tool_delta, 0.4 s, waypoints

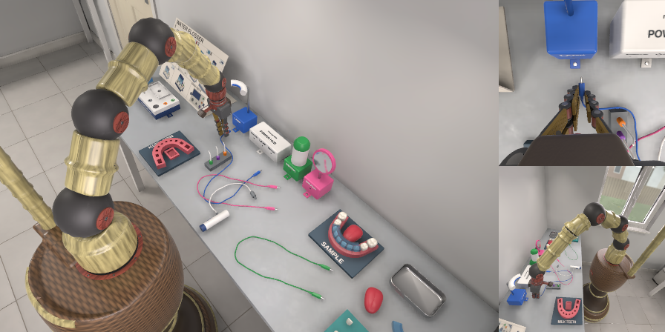R -89 1019 1042, 9 99 8, 65 0 -76, 11. Base. Camera 1066, 1 77 64, 100 -2 0

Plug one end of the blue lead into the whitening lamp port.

R525484501501500500489 B500500500
